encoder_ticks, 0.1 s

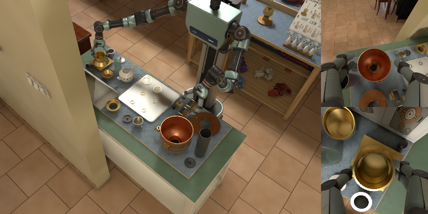R joints 38 47 39 49 -82 23, 532 -636 92, 22 13 -97, 51 -86 0, 80, tips 0 -51 146, 12 46 147, -12 46 147. L joints 43 19 104 30 -101 86, 663 280 386, 68 -19 -71, -26 -96 0, 89, tips 0 54 146, 12 -52 147, -12 -52 147. Torso joints 739. Base. Camera 1532 776 1664, -48 -38 -80, -65 75 4
2482,2583,2488,2606,1117,2312,80,0,-51,146,12,46,147,-12,46,147,2540,2259,3226,2389,899,3024,89,0,54,146,12,-52,147,-12,-52,147,739,0,0,2048

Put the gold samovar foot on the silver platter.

2479,2583,2492,2608,1116,2315,63,0,-35,146,12,35,147,-12,35,147,2539,2260,3227,2391,899,3025,89,0,54,146,12,-52,147,-12,-52,147,739,0,0,2048
